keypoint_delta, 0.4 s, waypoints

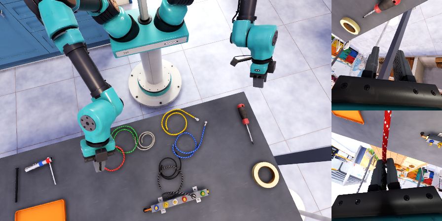R -238 661 31, -14 72 -68, 84 45 31, 6. L 375 709 364, 25 85 -46, 55 27 79, 30. Camera 1769, -2 95 32, 100 2 0

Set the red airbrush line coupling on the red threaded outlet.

R493399537525460465503464467 L500500500
